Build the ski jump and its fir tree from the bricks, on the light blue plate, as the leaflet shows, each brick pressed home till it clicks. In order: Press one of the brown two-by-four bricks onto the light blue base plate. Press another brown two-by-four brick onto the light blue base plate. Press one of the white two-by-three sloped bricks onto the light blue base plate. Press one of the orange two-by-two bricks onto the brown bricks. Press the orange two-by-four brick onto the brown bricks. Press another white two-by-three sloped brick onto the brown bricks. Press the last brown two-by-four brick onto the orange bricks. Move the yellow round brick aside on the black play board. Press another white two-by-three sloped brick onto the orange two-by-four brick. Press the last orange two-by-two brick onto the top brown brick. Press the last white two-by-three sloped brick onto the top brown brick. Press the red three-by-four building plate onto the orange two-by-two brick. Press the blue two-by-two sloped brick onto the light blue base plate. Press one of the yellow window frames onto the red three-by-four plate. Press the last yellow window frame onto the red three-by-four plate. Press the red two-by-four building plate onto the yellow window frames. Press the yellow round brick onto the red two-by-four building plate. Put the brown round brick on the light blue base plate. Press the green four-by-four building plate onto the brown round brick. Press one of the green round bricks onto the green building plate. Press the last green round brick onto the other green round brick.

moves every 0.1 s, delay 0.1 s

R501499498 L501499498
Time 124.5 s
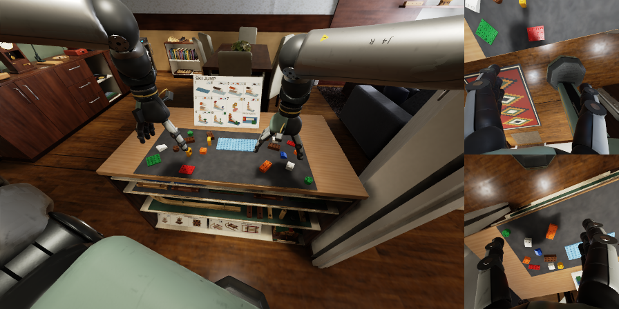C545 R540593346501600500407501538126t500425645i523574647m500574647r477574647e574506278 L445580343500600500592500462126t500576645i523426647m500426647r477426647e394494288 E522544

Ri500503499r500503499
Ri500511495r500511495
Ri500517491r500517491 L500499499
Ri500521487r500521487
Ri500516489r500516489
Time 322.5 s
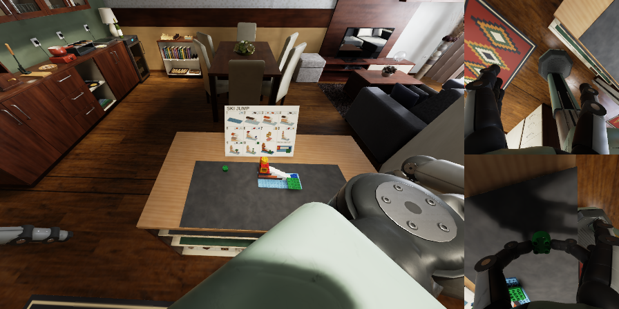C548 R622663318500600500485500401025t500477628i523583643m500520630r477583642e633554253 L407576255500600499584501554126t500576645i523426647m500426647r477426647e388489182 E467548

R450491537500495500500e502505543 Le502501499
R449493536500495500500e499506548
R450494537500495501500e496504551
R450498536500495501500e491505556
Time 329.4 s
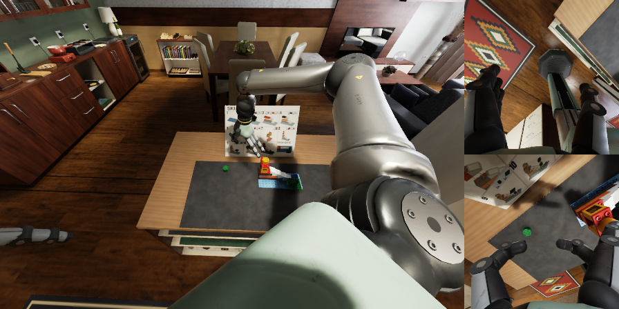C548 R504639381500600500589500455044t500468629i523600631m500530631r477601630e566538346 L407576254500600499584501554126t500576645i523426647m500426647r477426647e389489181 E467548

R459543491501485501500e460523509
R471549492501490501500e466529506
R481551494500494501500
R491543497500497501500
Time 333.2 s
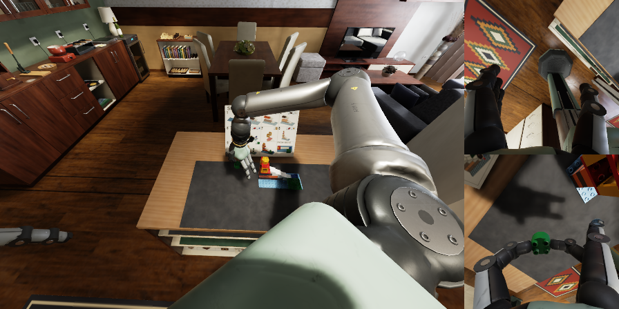C548 R515643356499600501569501428025t500476628i523584643m500520631r477579645e583545341 L407576254500600499584500554126t500576645i523426647m500426647r477426647e389489181 E467548

R553485471499521499500
R556489477499522500500
R560494484499523500500
R558498491499522500500
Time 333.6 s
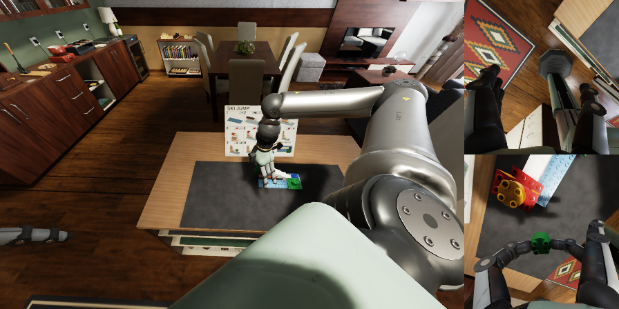C548 R536638347499600501546501411025t500477628i523584643m500520631r477578645e607549325 L407576255500600499584500554126t500576645i523426647m500426647r477426647e389489181 E467548

R544501496499516499500
R526503499500509499500
R517503502500506499500
R516502502500506499500
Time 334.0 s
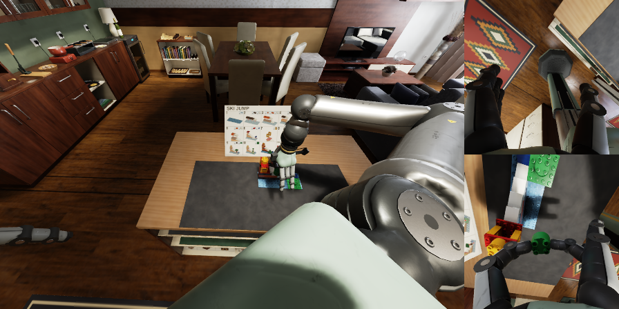C548 R553639346499600500525500403025t500477628i523584643m500520631r477578645e617553314 L407576255500600499584501554126t500576645i523426647m500426647r477426647e389489182 E467548

R517501501500506499500
R518502500500506500500
R521504501500506500500e509500487
R534512505500511500500e513498481
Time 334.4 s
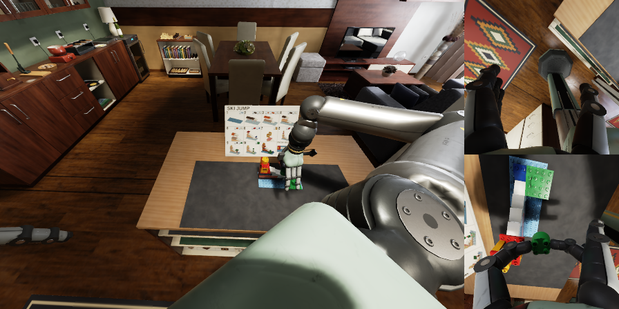C548 R562641347500600500516500401025t500477628i523584643m500520631r477578645e621554308 L407576255500600499584501554126t500576645i523426647m500426647r477426647e389489182 E467548

R545522509500515500500e515497475
R541531509500514500500
R531537507501510500500
R515535503501505500500
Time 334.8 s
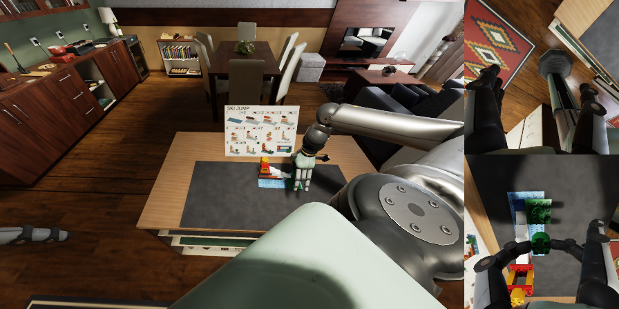C548 R578654350500600500497500400025t500477628i523584643m500520631r477578645e624553301 L407575255500600499584501554126t500576645i523426647m500426647r477426647e389489182 E467548

R504527500
R499514499
hold
R500499498
